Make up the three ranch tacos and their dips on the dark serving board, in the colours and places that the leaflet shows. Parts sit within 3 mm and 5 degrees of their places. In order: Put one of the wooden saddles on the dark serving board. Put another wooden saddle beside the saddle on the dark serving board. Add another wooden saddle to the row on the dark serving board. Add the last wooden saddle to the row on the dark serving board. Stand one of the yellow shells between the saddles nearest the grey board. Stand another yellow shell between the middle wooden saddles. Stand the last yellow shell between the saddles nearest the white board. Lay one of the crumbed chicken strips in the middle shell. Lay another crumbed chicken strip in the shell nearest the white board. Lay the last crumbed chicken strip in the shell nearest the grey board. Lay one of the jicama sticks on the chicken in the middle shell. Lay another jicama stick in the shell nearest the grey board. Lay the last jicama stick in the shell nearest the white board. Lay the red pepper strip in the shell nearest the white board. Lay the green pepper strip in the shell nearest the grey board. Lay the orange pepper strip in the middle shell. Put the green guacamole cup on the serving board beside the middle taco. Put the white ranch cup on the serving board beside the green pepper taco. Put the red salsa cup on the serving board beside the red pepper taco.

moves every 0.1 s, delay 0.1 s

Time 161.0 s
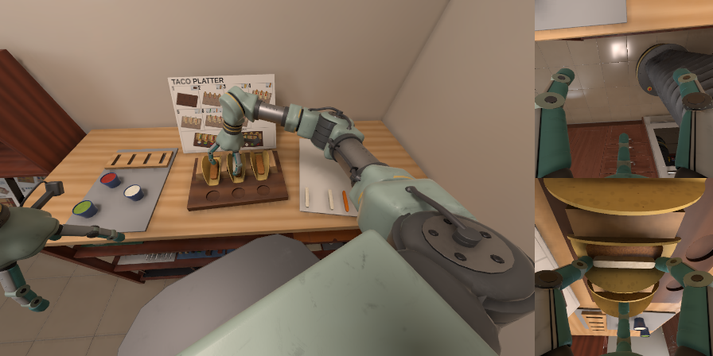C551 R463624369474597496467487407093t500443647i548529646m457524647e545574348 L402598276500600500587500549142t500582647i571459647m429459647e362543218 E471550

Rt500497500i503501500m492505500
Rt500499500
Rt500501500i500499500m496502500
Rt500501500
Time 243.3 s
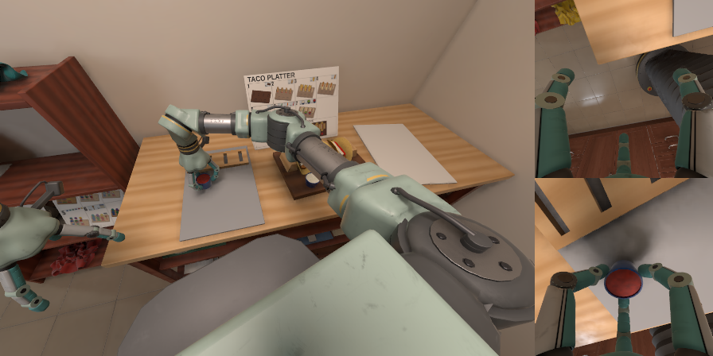C551 R444628351500600500574500433047t500468646i527516647m473515646e514568343 L402598276500600500587500549142t500582647i571459647m429459647e362543218 E471550

R538462503500496500500
R553468504500494500500
R562475505500493500500
R566482505500493500500
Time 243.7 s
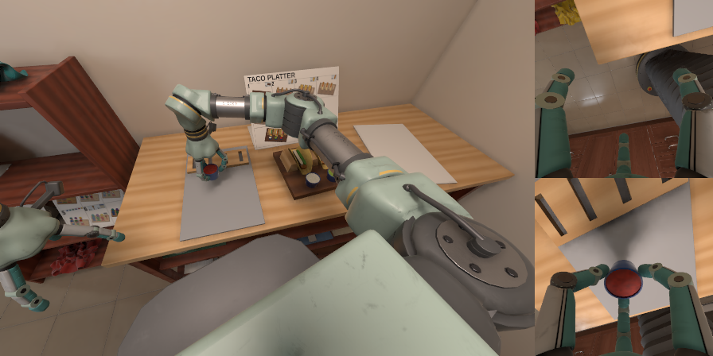C550 R455615352500600500577500436047t500468646i527516647m473515646e526560348 L402598276500600500587500549142t500582647i571459647m429459647e363543218 E471550

R567488506499493500500
R567491506499493500500
R567494506499493499500
R567496505500493499500
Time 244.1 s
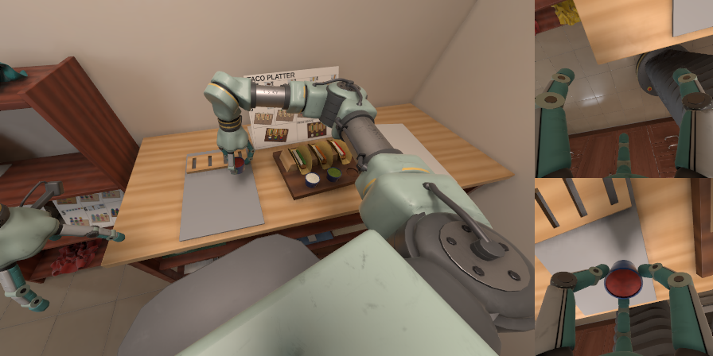C551 R479610355499600500582501443047t500468646i527516647m473515646e550556351 L402598276500600500587500549142t500582647i571459647m429459647e362544218 E471550

R567497506500493499500
R567498506500493500500
R567499506500493500500
R567499505500493500500
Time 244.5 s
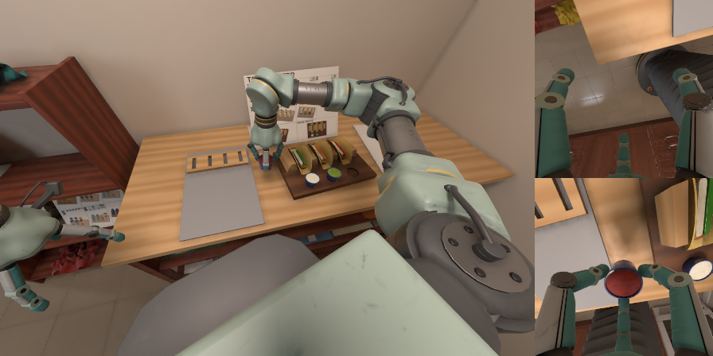C551 R503609357500600500587501451047t500468646i527516647m473515646e573554347 L402598276500600500587500549142t500582647i571459647m429459647e362544218 E471550

R566499505500493499500
R566498505500493499500
R566498506500493500500
R566498506500493500500
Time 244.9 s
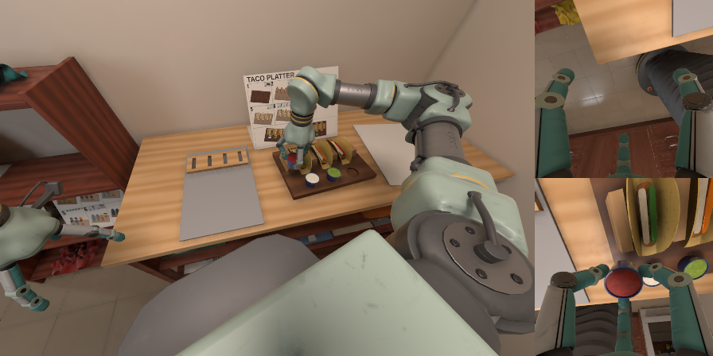C551 R528610359500600501591500459047t500468646i527516647m473515646e595553337 L402598276500600500587500549142t500582647i571459647m429459647e362544218 E471550

R566499506500493500500
R566499505500493499500
R567499505500493499500
R566499505500493499500
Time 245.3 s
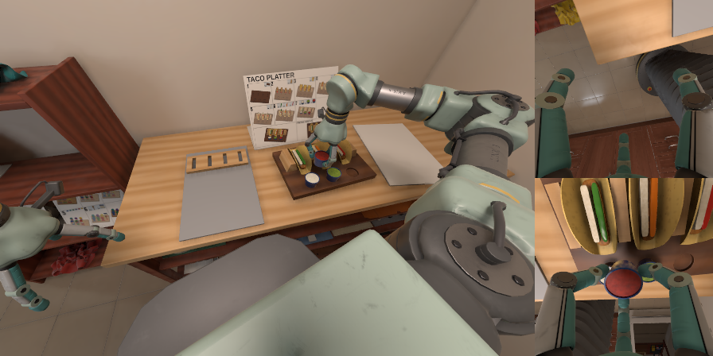C550 R552610362499600500595501467047t500468646i527516647m473515646e612553324 L401598276500600500587500549142t500582647i571459647m429459647e362544218 E471550

R566501505500493500500
R561506505500494500500
R551514504500495500500
R536520502
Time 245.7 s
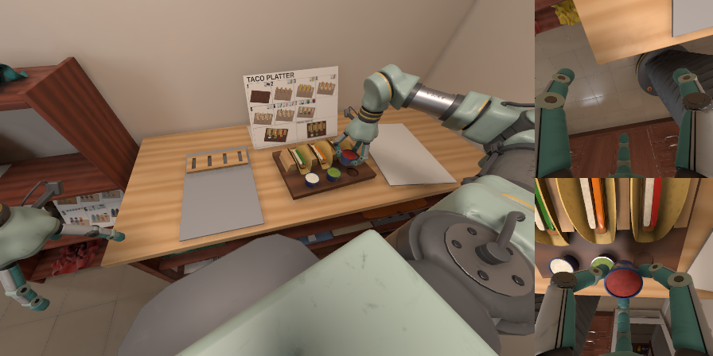C550 R573610364499600500597501475047t500468646i527516647m473515646e622553311 L401598276500600500587500549142t500582647i571459647m429459647e362544218 E471550

R519522501
R506520500
R500517499
R499512498
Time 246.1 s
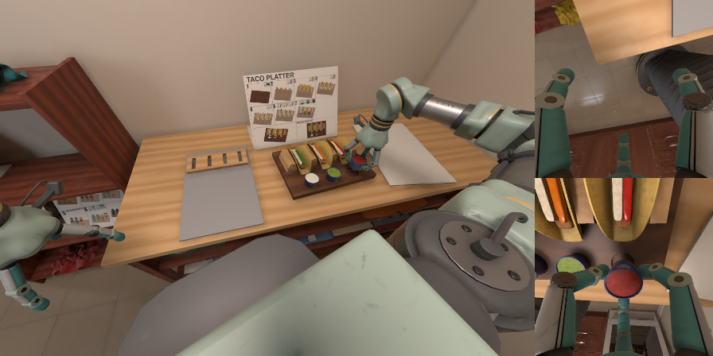C550 R586619366499600500598501478047t500468646i527516647m473515646e625553307 L401598276500600500587500549142t500582647i571459647m429459647e361544218 E471550

hold
R500501498
hold
hold
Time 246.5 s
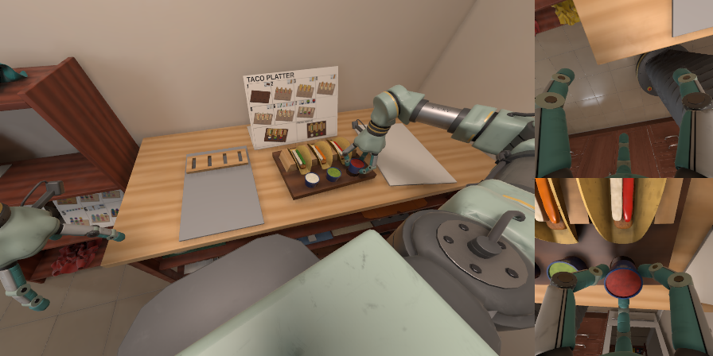C550 R586623366499600500598501478047t500468646i527516647m473515646e625554307 L401598276500600500587500549142t500582647i571459647m429459647e361544218 E471550

hold
R499499499
R499503499
R498506498
R499509498
